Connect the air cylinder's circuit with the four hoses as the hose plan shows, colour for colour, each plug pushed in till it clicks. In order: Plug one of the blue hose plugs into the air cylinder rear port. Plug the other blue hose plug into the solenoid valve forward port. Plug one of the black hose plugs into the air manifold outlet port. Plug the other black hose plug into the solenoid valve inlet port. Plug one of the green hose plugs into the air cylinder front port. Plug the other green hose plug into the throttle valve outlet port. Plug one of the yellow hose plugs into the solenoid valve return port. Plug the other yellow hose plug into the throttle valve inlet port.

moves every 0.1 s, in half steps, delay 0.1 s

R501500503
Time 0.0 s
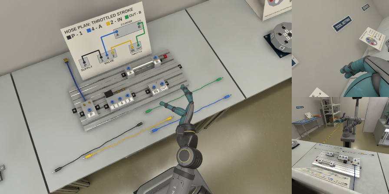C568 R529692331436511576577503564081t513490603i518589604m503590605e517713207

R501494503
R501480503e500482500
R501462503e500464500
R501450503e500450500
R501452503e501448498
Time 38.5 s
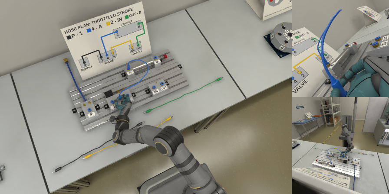C568 R476783366445523580582498557002t518529589i515548592m505538552e527715296

Rt500499499i500501499
Rt500498499i500502499
R500500500t499495500i500506499m500500502
Rt497491501i499510499m500499505
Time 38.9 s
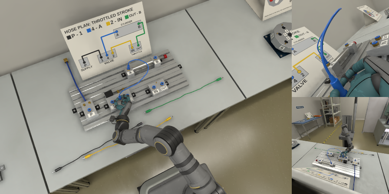C568 R476784366445523580582498557005t519526588i515550592m505538553e527715296

Rt496494502m500498506
Rt497498501i499504500m500499506
Rt498501501m500500505
R506498493i500499500
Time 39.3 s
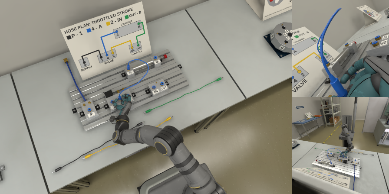C568 R476784366445523580582498557015t515520590i514559591m505536559e527715296

R512498487
R519496476m500500501
R522494467
R526488445
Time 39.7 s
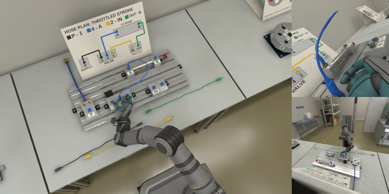C568 R478783363445523580582498557014t515521591i514558591m505536562e527714296

R530482425
R530472417501500498500
R527464422500498494500
R521468443497490482500
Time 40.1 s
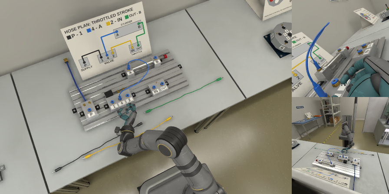C568 R482780351445524580582498557014t515521591i514558591m505536562e528707293

R518478466494484471500
R516488482492478464500
R516494488490476462500
R516496488490476462500
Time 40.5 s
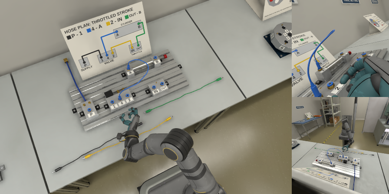C568 R485776344442536573574487566014t515521591i514558591m505536562e531698289

R516496488490476462500
R518498489490476462500
R517500490490476462500
R519502491490476462500
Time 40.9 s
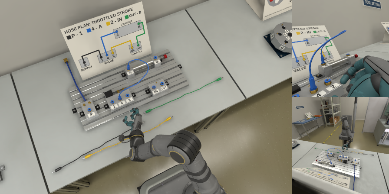C568 R488777341442553562559475577014t515521591i514558591m505536562e536692286

R519502493490476462500
R519504493490476462500
R519506493491476460500
R519506493491476460500
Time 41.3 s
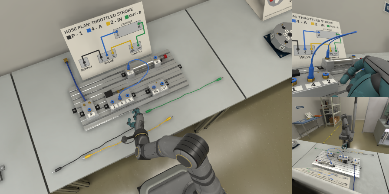C568 R491778339449570550541468586014t515521591i514558591m505536562e540686283

R521508493488476461500
R521510493488476461500
R519510493490474462500
R518512495490474462500
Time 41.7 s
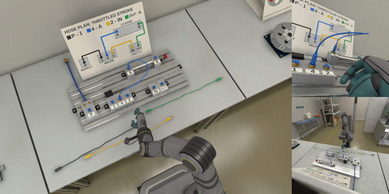C568 R495780338460583539519467592014t515521591i514558591m505536562e544682279

R518514497490476462500
R516514496490476462500
R516514496490476462500
R513516498490476462500
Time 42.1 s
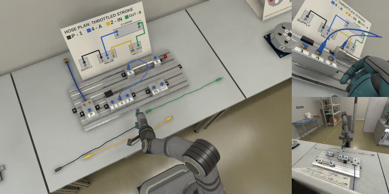C568 R498783336476593529498470595014t515521591i514558591m505536562e546680277

R513518498490476462500
R511520497490476462500
R511520497488476461500
R509520498488476461500
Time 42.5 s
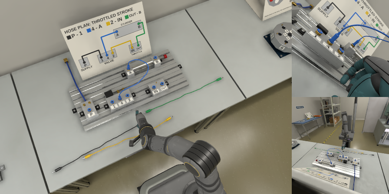C568 R501786335495598521477478595014t515521591i514558591m505536562e545680276

R506520500491476460500
R504522499491474460500e485510508
R504524499490476462500
R504524499492480469500
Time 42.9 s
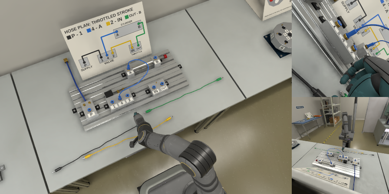C568 R503790335515598516460491591014t515521591i514558591m505536562e543681276

R502522501494486477500
R502516501
R501508502497496495500
R502502501
